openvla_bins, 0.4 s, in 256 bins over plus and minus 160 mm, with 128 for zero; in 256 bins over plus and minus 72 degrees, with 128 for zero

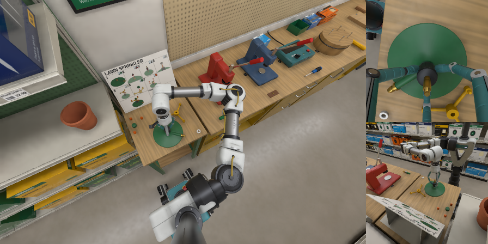R -99 47 908, 0 42 91, -21 -88 41, 33, tips 0 -23 199, 20 11 199, -20 11 200. Camera 909, 0 -42 -91

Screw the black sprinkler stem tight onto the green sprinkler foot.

128 128 128 128 140 154 25 128 129 127 126 127 127 130 127 127
